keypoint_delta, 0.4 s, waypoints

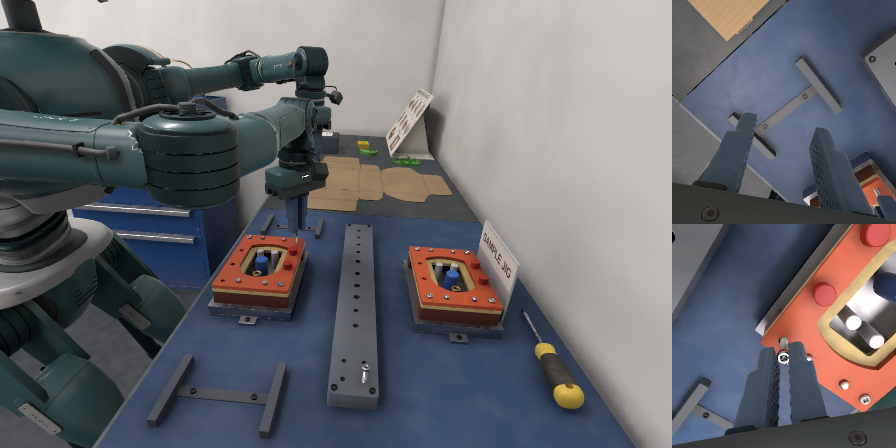R -65 308 630, 0 100 0, -69 0 -72, 9. L -54 226 841, 0 100 0, 54 0 -84, 42. Base. Camera 1202, 2 43 90, 100 -4 0

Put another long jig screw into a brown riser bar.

R500522500494500494506500507 L501500500500500500500499500 B501500500
